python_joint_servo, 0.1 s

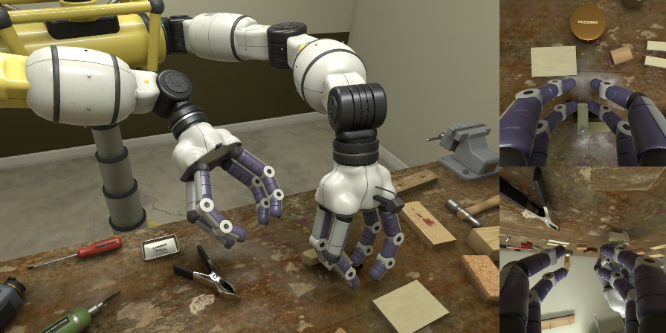R joints 108 10 -107 98 48 -71 5, 874 70 1036, 82 9 -57, -12 99 -1, 76, tips 29 -50 234, 29 51 235, -29 50 235, -29 -50 235. L joints 98 16 -97 48 -87 73 -73, 1049 223 964, 33 -9 -94, -25 -97 0, 30, tips 29 28 234, 29 -28 234, -29 -23 234, -29 24 234. Torso joints 579. Camera 1258 -235 1534, -64 50 -58, 59 81 4
right.servo_j([1.882, 0.173, -1.864, 1.704, 0.840, -1.233, 0.081])
right.gripper.move(0.076)
right.move_thumb(0.029, -0.050, 0.234)
right.move_index(0.029, 0.051, 0.235)
right.move_middle(-0.029, 0.050, 0.235)
right.move_ring(-0.029, -0.050, 0.235)
left.servo_j([1.707, 0.286, -1.685, 0.834, -1.525, 1.267, -1.270])
left.gripper.move(0.030)
left.move_thumb(0.029, 0.028, 0.234)
left.move_index(0.029, -0.028, 0.234)
left.move_middle(-0.029, -0.023, 0.234)
left.move_ring(-0.029, 0.024, 0.234)
torso.move(0.579)

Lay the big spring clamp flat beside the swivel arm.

right.servo_j([1.897, 0.284, -1.864, 1.790, 0.879, -1.171, 0.005])
right.move_index(0.029, 0.052, 0.234)
right.move_ring(-0.029, -0.051, 0.235)
left.servo_j([1.700, 0.279, -1.675, 0.777, -1.514, 1.268, -1.337])
left.gripper.move(0.031)
left.move_index(0.029, -0.029, 0.235)
left.move_middle(-0.029, -0.011, 0.230)
left.move_ring(-0.029, 0.012, 0.230)
